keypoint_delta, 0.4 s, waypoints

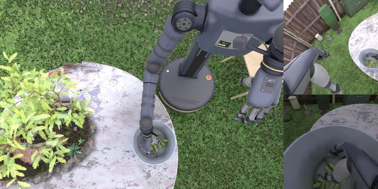R 68 1278 -25, 54 83 -17, -55 19 -81, 46, tips 15 16 124, 24 77 125, 7 77 125, -10 40 66, -21 39 60. L 291 613 126, 0 100 0, 17 0 99, 96, tips 15 12 123, 21 -106 124, 4 -106 125, -13 -107 122, -28 -104 102. Camera 1429, -1 97 22, 100 1 0

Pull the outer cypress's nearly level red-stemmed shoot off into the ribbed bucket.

R492358511502499504497501497t500500500i500500500m500500500r500500500l501500499
